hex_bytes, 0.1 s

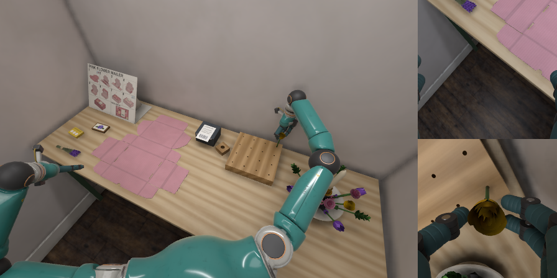R 362 748 651, 0 100 0, 81 0 59, 32, tips 0 -27 145, 12 22 147, -12 23 147. L -570 597 367, -33 77 55, 94 23 23, 126, tips 0 75 145, 12 -74 147, -12 -74 147. Base. Camera 898, -1 76 64, 100 2 0

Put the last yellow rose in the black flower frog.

806800791800800800DFA800800800800800800800800800800800800800800800000800800800800800800800800800800800800
